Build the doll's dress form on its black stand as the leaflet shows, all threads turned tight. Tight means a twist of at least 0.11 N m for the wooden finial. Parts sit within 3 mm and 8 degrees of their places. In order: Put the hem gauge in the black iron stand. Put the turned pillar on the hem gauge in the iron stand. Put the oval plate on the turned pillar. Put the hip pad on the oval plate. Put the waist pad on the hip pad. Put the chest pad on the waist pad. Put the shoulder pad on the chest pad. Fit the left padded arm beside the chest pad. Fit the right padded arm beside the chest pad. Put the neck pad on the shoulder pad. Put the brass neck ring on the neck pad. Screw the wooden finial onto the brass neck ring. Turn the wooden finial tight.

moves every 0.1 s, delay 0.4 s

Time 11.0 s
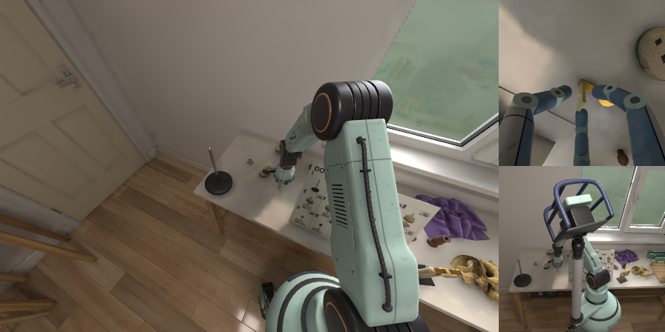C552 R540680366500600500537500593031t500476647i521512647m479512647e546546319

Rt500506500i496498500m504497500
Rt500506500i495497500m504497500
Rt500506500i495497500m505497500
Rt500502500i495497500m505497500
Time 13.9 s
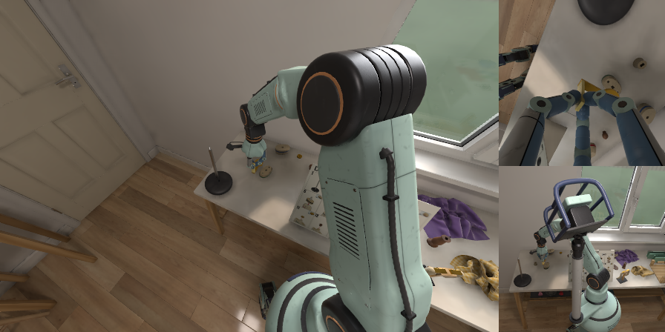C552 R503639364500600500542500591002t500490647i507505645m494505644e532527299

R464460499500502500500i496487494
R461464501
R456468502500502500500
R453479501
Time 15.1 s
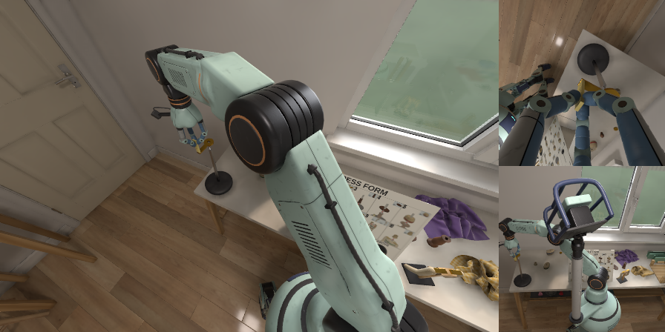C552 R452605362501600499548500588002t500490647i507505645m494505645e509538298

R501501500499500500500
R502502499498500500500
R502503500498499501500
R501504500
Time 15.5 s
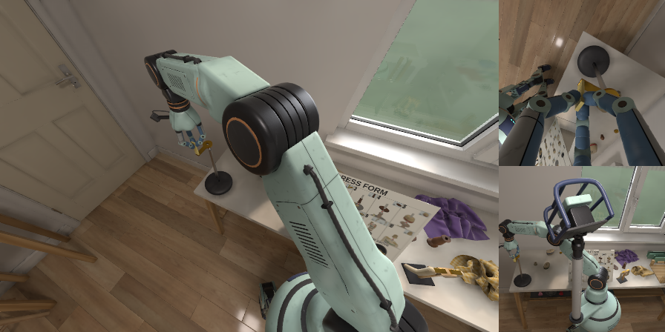C552 R451607362500600500548500588002t500490647i507505645m494505645e508538298

R501504500
R500505500
R500505500
R501506500
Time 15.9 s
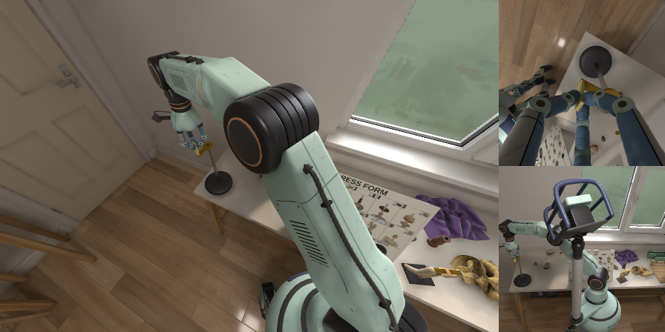C552 R451608361500600497547503588002t500490647i507505645m494505645e508539299

R501505500t500519489m502488496
R500505500
R499505500
R500505499
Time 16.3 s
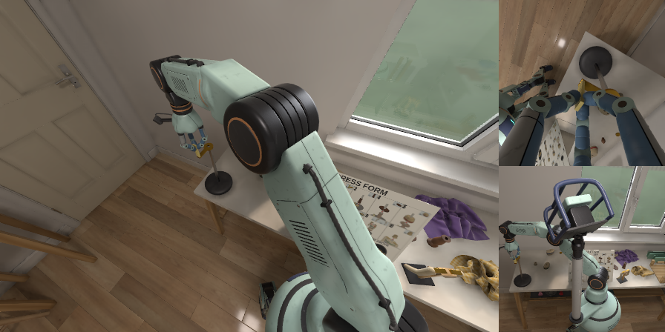C552 R451610361500600497547503588002t500490647i507505645m494505645e508539299

R500505499
R500506500
R500506500
R500504500
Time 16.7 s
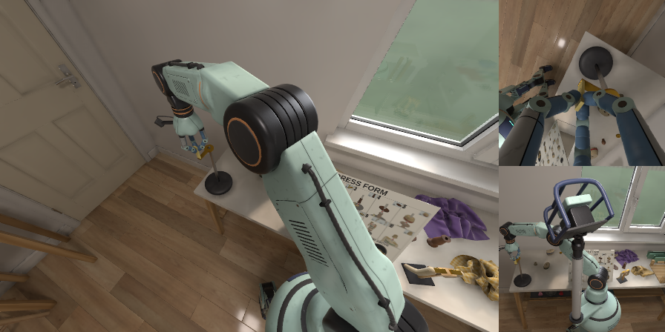C552 R451613361500600497547503588002t500490647i507505645m494505645e508539299

hold
hold
R500500500
hold
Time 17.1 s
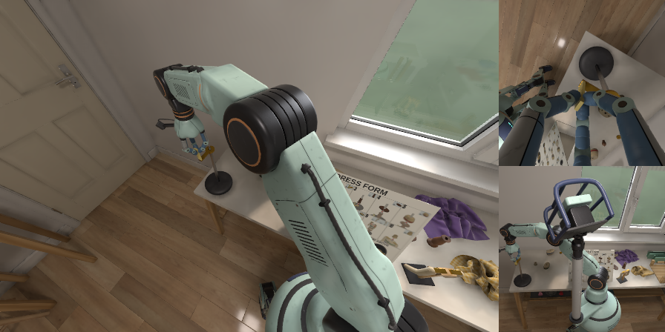C552 R451615361500600497547503588002t500490647i507505645m494505645e508539299

hold
R500500500499500500500
R500500500499499501500
R500500500499499502500
hold
R500500500499500501500
R500500500498499501500
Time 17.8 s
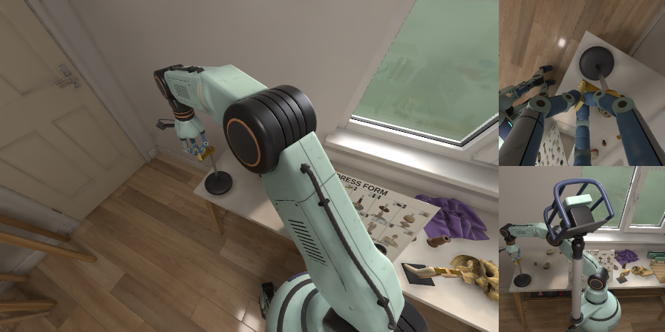C552 R451615361500600496547503588002t500490647i507505645m494505645e508540300

hold
R500500500499500501500
hold
R500500500500500501500
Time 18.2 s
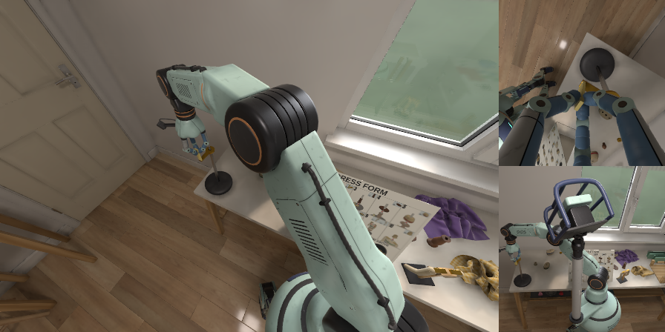C552 R451615361498600495546505588002t500490647i507505645m494505645e509540300

hold
hold
R499510499
R499521499
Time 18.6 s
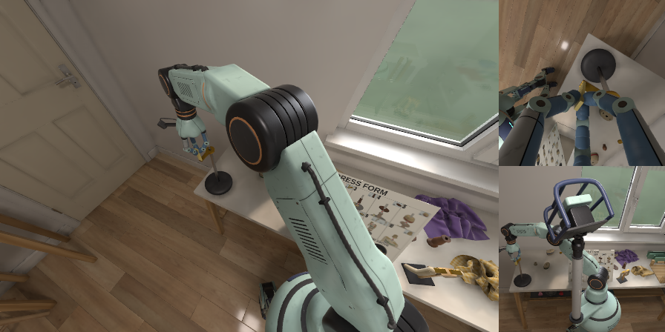C552 R451615361497600494546507589002t500490647i507505645m494505645e509540300

R500530499
R500534500
R500536500
R500537499
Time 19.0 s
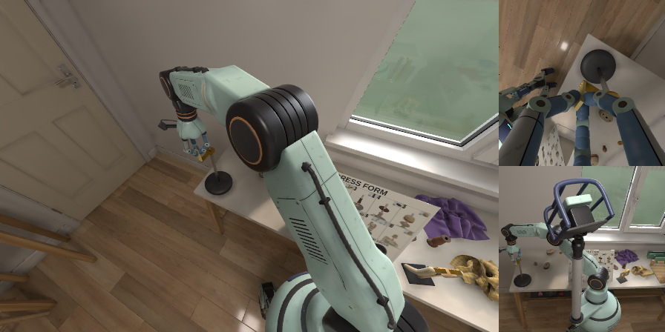C552 R451618361497600494546507589002t500490647i507506645m494505645e509540301

R500536499
R500538499
R500536500
R500536500
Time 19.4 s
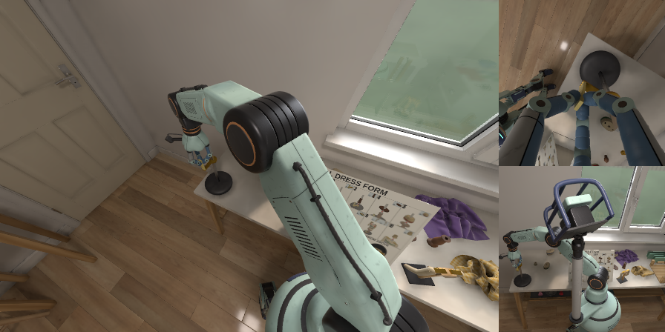C552 R451633361497600494546507589002t500490647i507506645m494505645e507544303

R500537500
R500537499
R500537499
R500535500
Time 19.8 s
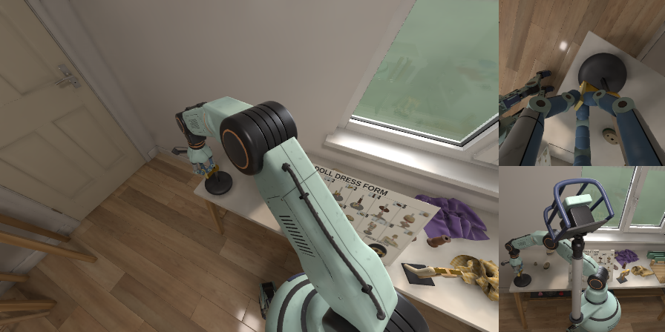C552 R451649361497600494546507589002t500490647i507505645m494505645e505550306

R500530500
R500522500
R500514499
R500509499
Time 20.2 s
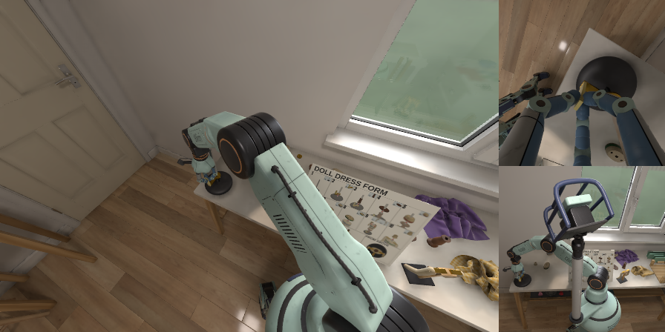C552 R451666361497600494546507589002t500490647i507505645m494505645e502557309

R500504500
R500501500
hold
hold
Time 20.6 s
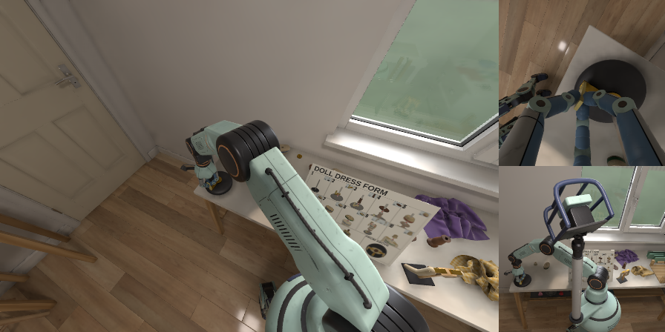C552 R451674361497600494546507589002t500490647i507505645m494505645e500563311

Rt500510495i497495498m502495498
Rt500499500i499500500m501500500
Rt500498500i502501500m498501500
R500501500t500496500i504502500m496502500
Rt500493499i507503500m493503500
R500500500i508503501m491503501
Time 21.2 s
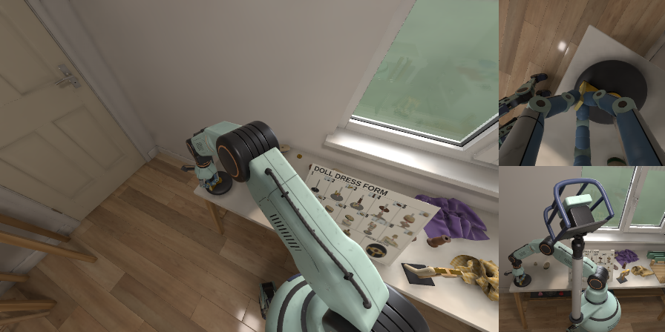C552 R451675362497600494546507589003t500489647i507506645m494506645e500564311

Rt500497499i505501501m494502501
Ri502500501m497501501
Rt500501500m499500501
hold
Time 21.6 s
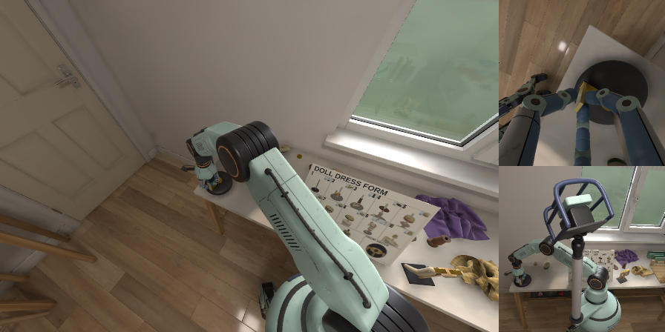C552 R451675361496600494546507589014t500483647i512508645m489508645e500564311

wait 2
R499489499t500493500i506503500m495503500
R501477498t500486500i513507500m488506500
R512470494m489506500
R526470489
R538474485
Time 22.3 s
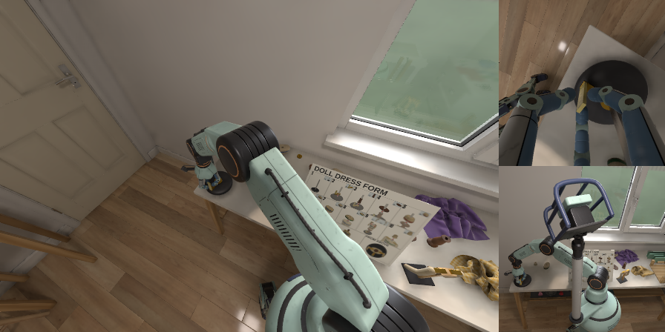C552 R451675361496600494546507589020t500482646i515509646m484509647e500564311

R545480482500500499500
R549483481
R548484481
R549483481500501499500
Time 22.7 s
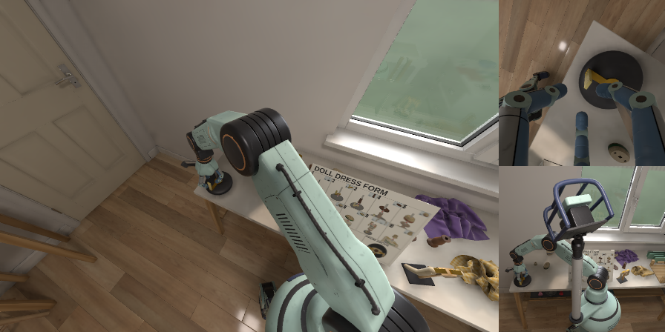C552 R457664359496600495546506589046t500469646i527515646m473515647e505552308

R548483481
R548484481
R548484481
R548484481
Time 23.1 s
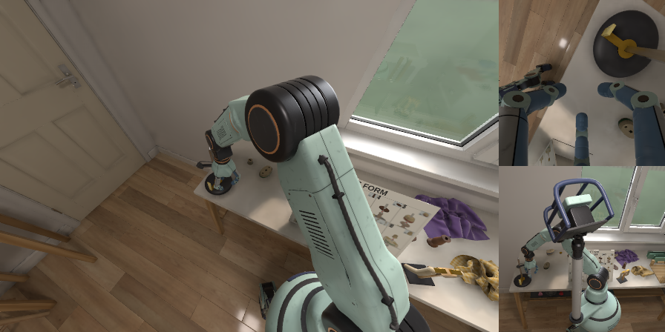C552 R477656351496600495546506589048t500468646i528516646m472516647e517536302

R548483482
R548484482500501499500
R548484481
R548484481
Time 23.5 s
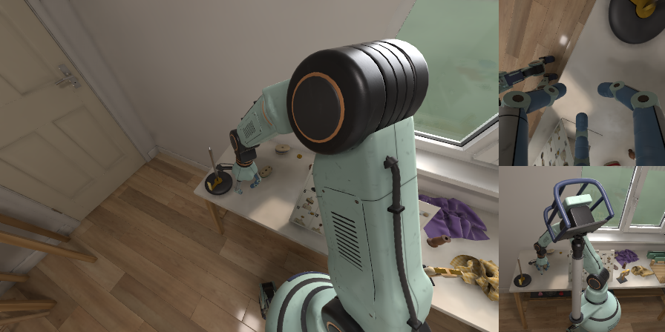C552 R498649343496600496547505588048t500468646i528516646m472516647e530524293

R548483482
R549483482
R549484482
R550487484500501498500
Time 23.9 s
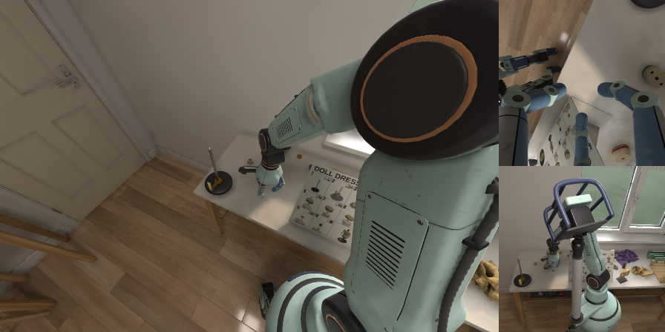C552 R519642335496600497548504588048t500468646i528516646m472516647e541515283

R551490487
R553493491
R554497494
R555499496
